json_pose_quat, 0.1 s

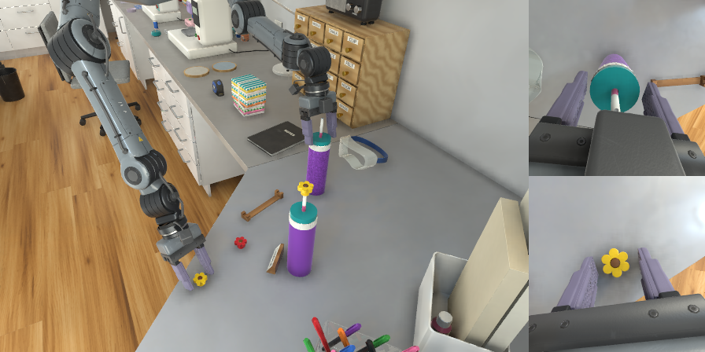R 566 -535 852, 49 -10 -87, -19 -98 1, 52. L 647 -68 1028, 23 -12 -97, -45 -89 0, 71. Base. Camera 996 -902 1567, -43 67 -61, 84 54 -1
{"right": {"position": [0.566, -0.535, 0.852], "rotation": [0.027, 0.962, -0.091, 0.258], "gripper": 0.052}, "left": {"position": [0.647, -0.068, 1.028], "rotation": [0.030, 0.964, -0.232, 0.129], "gripper": 0.071}, "base": [0.000, 0.000, 0.000]}

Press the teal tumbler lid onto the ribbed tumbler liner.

{"right": {"position": [0.567, -0.535, 0.852], "rotation": [0.027, 0.962, -0.091, 0.257], "gripper": 0.016}, "left": {"position": [0.647, -0.068, 1.030], "rotation": [0.031, 0.964, -0.231, 0.129], "gripper": 0.077}}
